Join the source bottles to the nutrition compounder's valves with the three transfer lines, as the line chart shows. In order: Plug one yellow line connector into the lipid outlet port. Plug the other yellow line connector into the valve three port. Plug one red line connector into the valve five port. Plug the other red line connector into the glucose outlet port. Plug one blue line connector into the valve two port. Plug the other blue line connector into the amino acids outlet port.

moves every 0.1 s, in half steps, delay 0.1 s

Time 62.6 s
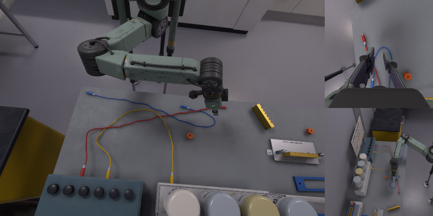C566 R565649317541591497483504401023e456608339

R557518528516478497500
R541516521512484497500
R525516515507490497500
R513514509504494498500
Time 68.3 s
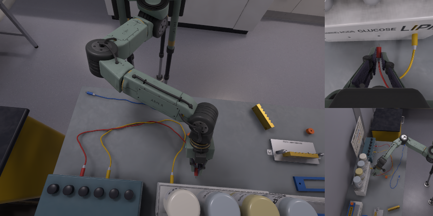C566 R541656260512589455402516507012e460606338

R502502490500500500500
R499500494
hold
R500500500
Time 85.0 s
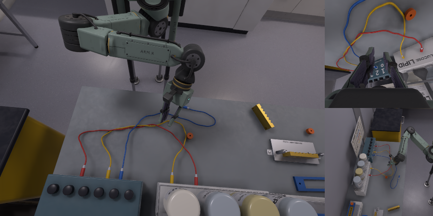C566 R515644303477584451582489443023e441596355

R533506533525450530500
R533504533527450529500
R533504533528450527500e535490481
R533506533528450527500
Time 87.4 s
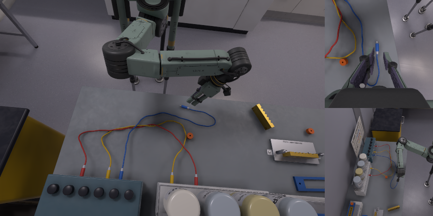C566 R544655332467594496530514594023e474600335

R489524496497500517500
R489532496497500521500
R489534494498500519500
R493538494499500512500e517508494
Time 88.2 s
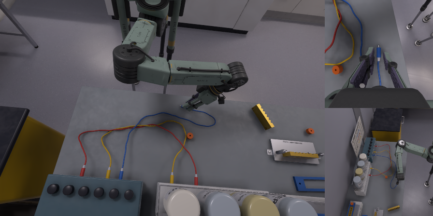C566 R541667330452588495527521594023e480603332

R499510498e500486504
Re500488504
R502504499
hold
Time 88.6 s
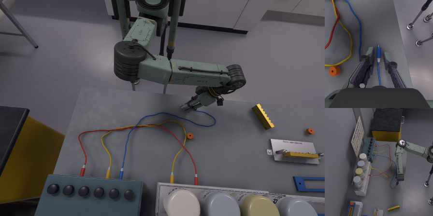C566 R541669330452588494527521594023e481600333

hold
R499504498499500498477
hold
hold
hold
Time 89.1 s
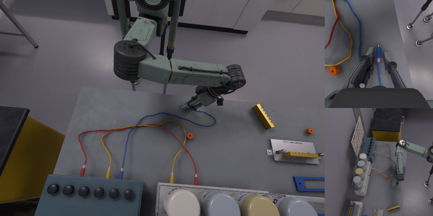C566 R541669330453588494527521594019e481600333

hold
hold
hold
hold
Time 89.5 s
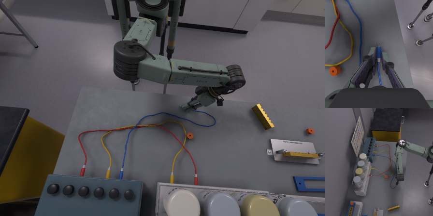C566 R541669329453588494527521594012e481600333

R506500504500504496500
R511494506498512486500
R519486509493522477500
R525478510492530468500
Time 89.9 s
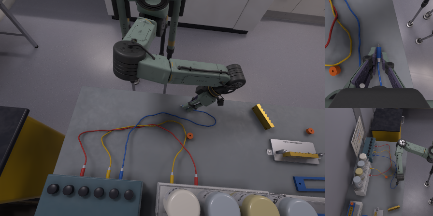C566 R542669330456590495531521593012e480600334

R530476512492538464500e458492513
R533472513493546461500e454492515
R535470512495550461500e454498515
R535472512497552461500e454504515
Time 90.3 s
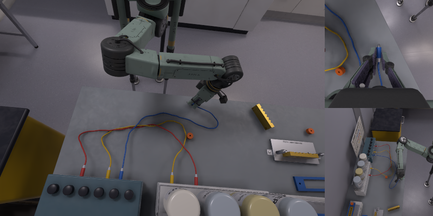C566 R547665332475597497555517582012e471599336

R535472514500554462500e457504516
R534470515504556465500e461500516
R531470514507558468500
R529472511509558472500
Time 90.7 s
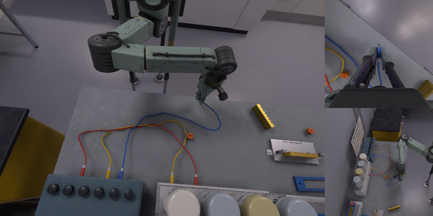C566 R555658335504600500587496550012e463599340

R529472511511558473500e471500514
R527472511514558474500e475500514
R525474510516558477500e478524501
R524476509519560480500e484526499
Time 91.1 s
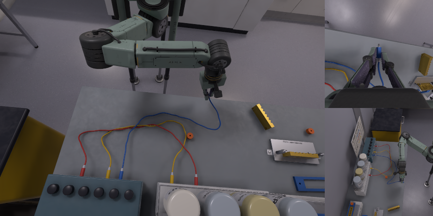C566 R561652338524597501597476509012e457599342

R523478507520560482500
R520478506522560485500
R520478504523560487500e491480513
R519480502525560488500e493480512
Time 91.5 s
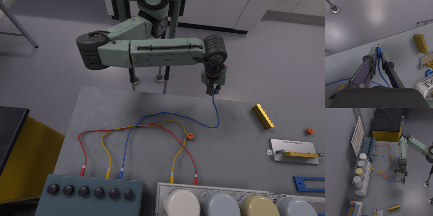C566 R566647339537593501587465464012e454601343

R515482499524558489500e496506500
R514482498524560491500e496508497
R513486494525560493500e499496503
R509488491526558494500e501504497
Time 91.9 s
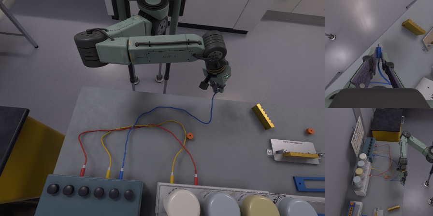C566 R570643339545589499559470425012e453600344

R507490488526560494500e501504497
R508492483526560494500e503494501
R506494480527560496500e505500497
R504496476525560497500e503502496
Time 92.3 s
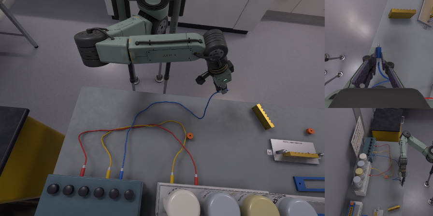C566 R572641337547588496520484403012e453599344

R502498472524560495500e503494501
R501500469524560495500e505506496
R500502462522560496500e504508494
R500506458522560494500e503494501
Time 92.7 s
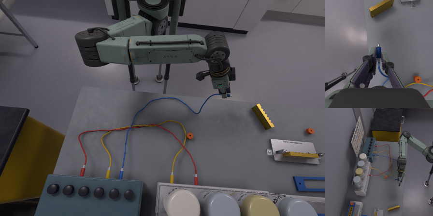C566 R572640332547588492482501402012e454600343

R498508453522562494500e504500498
R494510450521562492500e504512494
R493514443521560492500
R493514439521562492500
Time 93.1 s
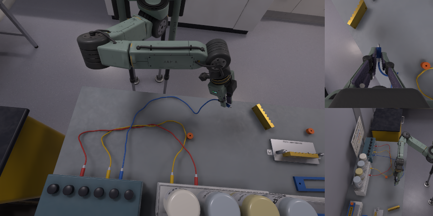C566 R572642321546588485438519424012e455601342

R492514435518562492500
R490518427515562491500
R488522422515562491500
R487524416513562490500e511522486
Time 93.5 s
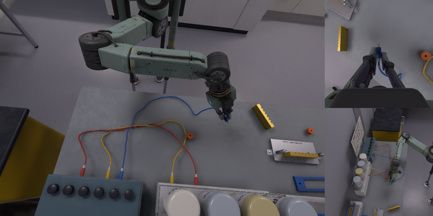C566 R570645307542588477413532462012e456600342

R486526409510560489500e517526483
R485530397508560489500e521518484
R485530392504554494500e530506484
R485530388497546499500e542504480
